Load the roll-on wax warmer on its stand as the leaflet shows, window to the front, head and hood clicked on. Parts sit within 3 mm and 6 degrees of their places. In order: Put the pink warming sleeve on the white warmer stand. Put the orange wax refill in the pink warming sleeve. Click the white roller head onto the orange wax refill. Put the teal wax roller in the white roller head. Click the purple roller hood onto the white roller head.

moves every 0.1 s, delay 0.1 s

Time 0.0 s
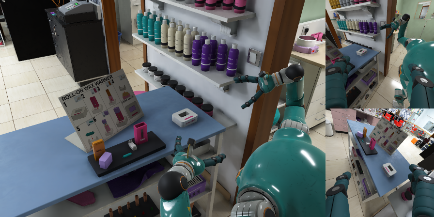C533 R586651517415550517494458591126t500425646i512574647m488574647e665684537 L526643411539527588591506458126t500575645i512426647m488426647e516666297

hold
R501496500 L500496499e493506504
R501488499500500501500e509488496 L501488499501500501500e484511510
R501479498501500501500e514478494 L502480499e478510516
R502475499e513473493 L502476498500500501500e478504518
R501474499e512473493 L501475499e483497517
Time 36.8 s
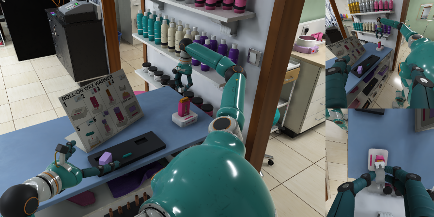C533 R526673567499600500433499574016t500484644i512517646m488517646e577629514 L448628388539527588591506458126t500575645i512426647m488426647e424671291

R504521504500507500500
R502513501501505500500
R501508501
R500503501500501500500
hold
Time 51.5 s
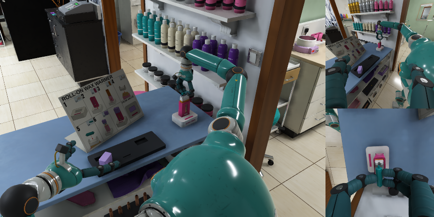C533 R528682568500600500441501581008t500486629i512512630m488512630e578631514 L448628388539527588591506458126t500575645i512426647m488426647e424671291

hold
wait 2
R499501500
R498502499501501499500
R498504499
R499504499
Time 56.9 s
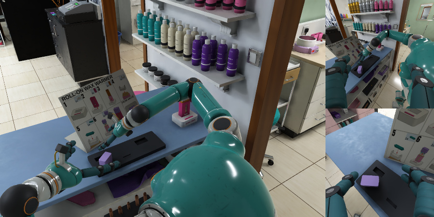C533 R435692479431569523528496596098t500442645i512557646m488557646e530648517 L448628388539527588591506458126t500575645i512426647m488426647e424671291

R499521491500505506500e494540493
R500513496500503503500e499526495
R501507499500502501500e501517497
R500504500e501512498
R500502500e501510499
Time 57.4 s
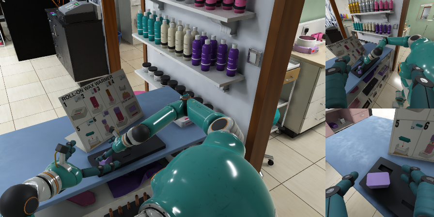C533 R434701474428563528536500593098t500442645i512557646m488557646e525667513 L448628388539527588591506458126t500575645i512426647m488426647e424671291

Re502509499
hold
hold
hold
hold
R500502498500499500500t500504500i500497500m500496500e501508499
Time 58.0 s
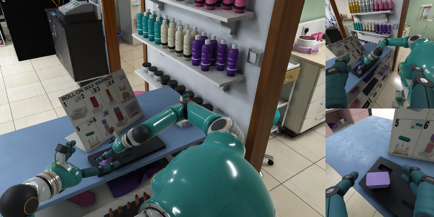C533 R434702474428563528536500593098t500442645i512557646m488557646e526671513 L448628388539527588591506458126t500575645i512426647m488426647e424671291

R500504496t500512500i500489500m500488500e502514497
R501510496500498500500t500512500i500487500m500487500e504520495
R500515497i500489500m500494500e506523494
R500519498t500504500i500495500m500495500e506527492
R500516500t500494500i500499500m500498500e507525492
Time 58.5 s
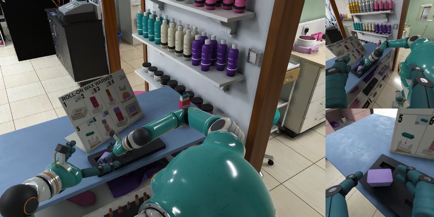C533 R434706472427563526534500594075t500454645i512545646m488546646e527679511 L448628388539527588591506458126t500575645i512426647m488426647e424671291

R500513500t500502500i500493500m500491500e506520493
R500507500t500499500i500499500m500498500e504514495
R500503500t500505500
Rt500510500i500494500m500495500
Rt500503500i500501500m500502500
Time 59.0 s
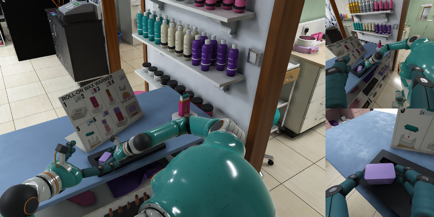C533 R434711472427563526534500594071t500454646i512542646m488541646e530688507 L448628388539527588591506458126t500575645i512426647m488426647e424671291

hold
Rt500504500i500496500m500496500
Rt500505500i500495500m500495500
hold
Rt500505500i500495500m500495500
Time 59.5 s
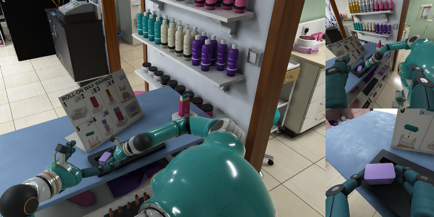C533 R434712472427563527534500594059t500461646i512538647m488538646e530688507 L448628388539527588591506458126t500575645i512426647m488426647e424671291

Rt500500499i500499500
Rt500511498i500492499m500492499
Rt500524494i500483497m500484497
Rt500534489i500476494m500477494
Rt500531490i500476494m500476494
Ri500475494
Rt500528492i500476495
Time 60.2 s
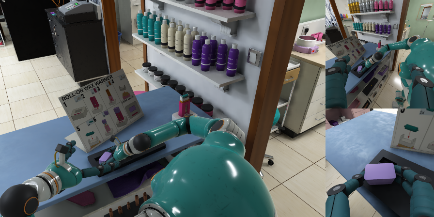C533 R434711472427563527534500594054t500465645i512536647m488536646e530688507 L448628388539527588591506458126t500575645i512426647m488426647e424671291

Rt500527492i500477495m500477495
Rt500526493i500478495m500478496
R500498500t500525493m500479495
R499491501i500479495e499503498
R499481503500501500500m500479496e496504496
R500471509500503500500
R501464516500505500500
R505460524500505500500
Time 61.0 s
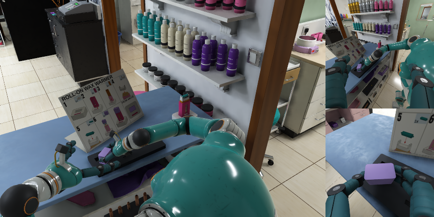C533 R433704474427563528536500593054t500465645i512536646m488536646e528688507 L448628388539527588591506458126t500575645i512426647m488426647e424671291

R510460529500505499500e505474514
R516463533501506499500e512473515
R521467534501506499500e519476515
R525471535501506500500e526479514
R527475536501506500500e531481512
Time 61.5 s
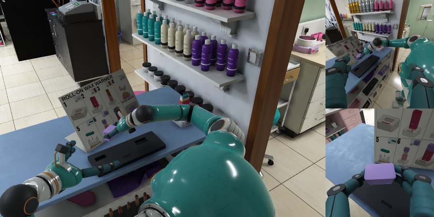C533 R440683491431563536545499589054t500465645i512536646m488536646e533675514 L448628388539527588591506458126t500575645i512426647m488426647e424671291

R530478536500506500500e536482510
R532481536500506499500e540482509
R534485537501506499500e542483506
R534486537501506500500e545483503
R536489536501506500500e548482500
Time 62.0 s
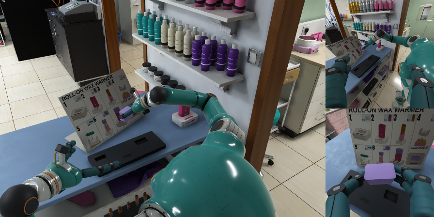C533 R457672511436563544555497583054t500465645i512536646m488536646e553665519 L448628388539527588591506458126t500575645i512426647m488426647e424671291

R537491535501506500500t500524494m500480496e549480496
R538493535500506499500
R538494535501506499500
R538496534501506500500
R539497534501506500500
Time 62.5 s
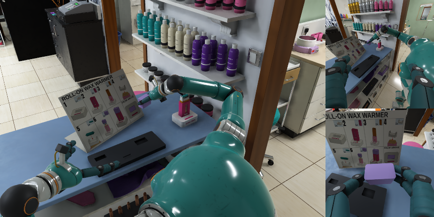C533 R478667530442563552564496577054t500465645i512536646m488536646e580654516 L448628388539527588591506458126t500575645i512426647m488426647e424671291

R540499534501506499500
R540501533500507499500
R541502534500507499500
R542503533501506499500
R542505532501506500500e518523485
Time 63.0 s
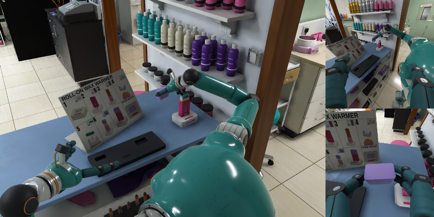C533 R499667548449563558572495569054t500465645i512536646m488536646e597662508 L448628388539527588591506458126t500575645i512426647m488426647e424671291

R541506531501507500500
R538507529501506499500
R533508525501505499500
R525506519501504500500
R518506513500503500500
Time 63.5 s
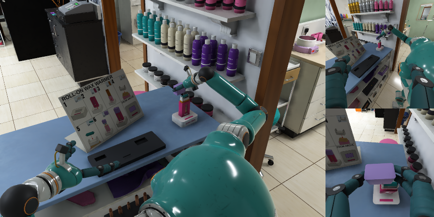C533 R521670565455562564579493562054t500465645i512536646m488535646e605673501 L448628388539527588591506458126t500575645i512426647m488426647e424671291

R511504508
R506503504500502499500
hold
hold
hold
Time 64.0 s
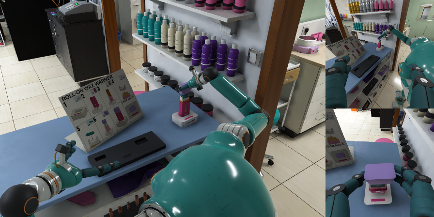C533 R527672569458563566581493558054t500465645i512536646m488535646e606675499 L448628388539527588591506458126t500575645i512426647m488426647e424671291

hold
hold
R499503494
R498506489501499499500
R499506492
R500505497
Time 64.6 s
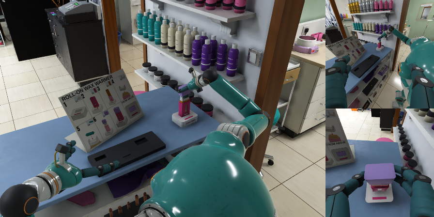C533 R526673566458562566580492559054t500464645i512536646m488535646e607677498 L448628388539527588591506458126t500575645i512426647m488426647e424671291

R501503501
R502502502
R502502501
R501504500499500501500
R500505500498500502500
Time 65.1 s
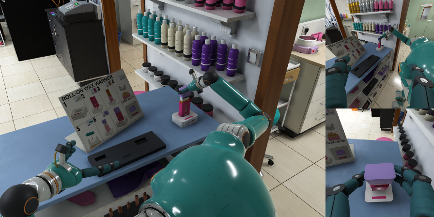C533 R527675566458562566580492559054t500465645i512536646m488535646e607678497 L448628388539527588591506458126t500575645i512426647m488426647e424671291

R500507501497500503500
R501507501497500503500
R501506500498500503500
R500505500e503502497
R500504500
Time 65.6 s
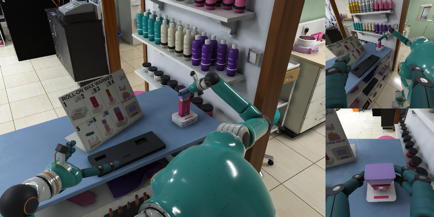C533 R527679566455563563581499559054t500465645i512536646m488536646e607681495 L448628388539527588591506458126t500575645i512426647m488426647e424671291

R500502500
hold
hold
R500506500
R500511500
R500511500
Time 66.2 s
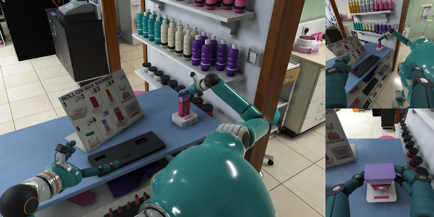C533 R527680566455563563581499559054t500465645i512536646m488536646e608682495 L448628388539527588591506458126t500575645i512426647m488426647e424671291

R500509500
R500509500
R500508500
R500511500
R500513500
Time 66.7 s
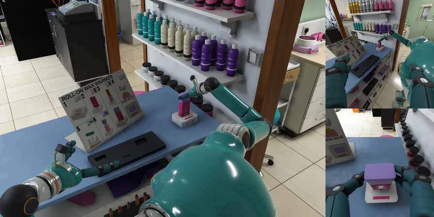C533 R527684566454562564580498559054t500465645i512536646m488536646e608684493 L448628388539527588591506458126t500575645i512426647m488426647e424671291

R500514500
R500515501t500525493i500480496
hold
R500513500
R500508500
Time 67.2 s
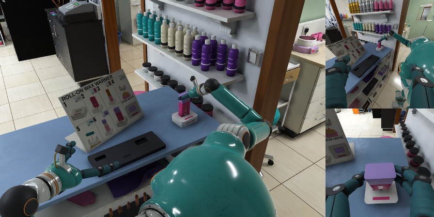C533 R527685566454561565580498559054t500465645i512536646m488536646e608685492 L448628388539527588591506458126t500575645i512426647m488426647e424671291

R500502500
R500498501
R500495500
R500494500
R500494500
